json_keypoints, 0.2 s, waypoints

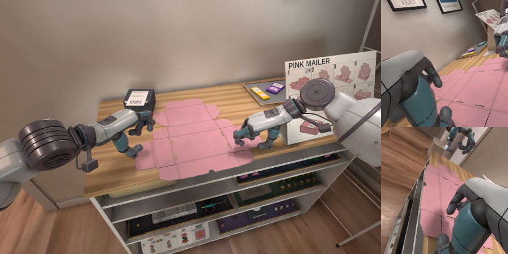R 677 -208 36, 3 17 -98, 4 98 17, 28, tips 24 24 133, 25 92 135, 9 54 93. L 644 140 103, 33 -39 -86, -77 42 -49, 28, tips 24 -25 133, 25 -92 135, 9 -54 93. Base. Head 0 41. Camera 229 0 513, 76 0 -66, 0 -100 0
{"right": {"points": [673.2, -228.8, 154.6, 675.7, -231.7, 32.3, 677.8, -184.4, 40.6], "thumb": [24.0, 24.5, 132.9], "index": [24.8, 91.7, 134.6], "middle": [8.7, 54.1, 92.9]}, "left": {"points": [604.7, 186.9, 206.1, 626.0, 150.1, 91.3, 662.5, 129.9, 114.5], "thumb": [23.9, -25.0, 133.3], "index": [24.5, -91.9, 134.8], "middle": [8.7, -54.3, 92.7]}, "base": [0.0, 0.0, 0.000], "head": [0.000, 0.714]}

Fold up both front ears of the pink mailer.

{"right": {"points": [676.5, -232.8, 147.6, 676.0, -235.7, 25.3, 676.2, -188.4, 33.6], "thumb": [24.7, 24.9, 133.2], "index": [24.8, 91.8, 134.7], "middle": [8.7, 54.1, 92.3]}, "left": {"points": [600.3, 165.6, 189.7, 614.0, 138.7, 71.2, 647.8, 111.3, 90.9], "thumb": [23.9, -24.9, 133.2], "index": [24.1, -91.9, 134.7], "middle": [8.8, -54.3, 92.8]}, "base": [-0.1, -0.1, 0.000]}
